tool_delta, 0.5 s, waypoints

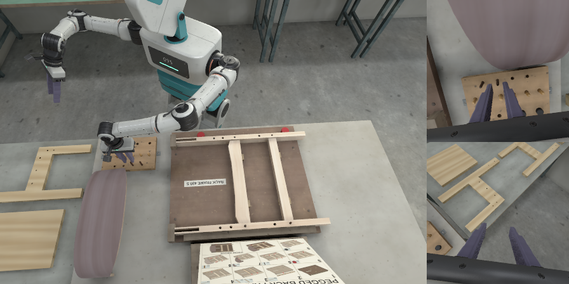R -733 854 708, -39 87 -32, -63 0 77, 54. L -401 1020 461, -1 100 0, -100 -1 -6, 24. Base. Camera 1911, 0 88 48, 100 0 0

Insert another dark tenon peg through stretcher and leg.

L501499530501500500500 B500500500
